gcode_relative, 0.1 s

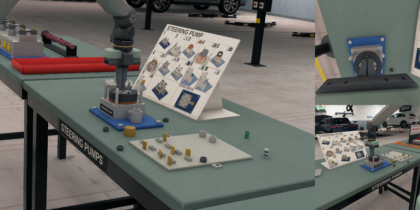R 562 55 91, 0 0 -100, 100 -2 0, 1. Base. Camera -196 -1389 460, 51 82 -25, 86 -51 7

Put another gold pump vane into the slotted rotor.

G91 G1 X0.0 Y0.0 Z0.0 A0.0 B0.0 C0.0 S14.4
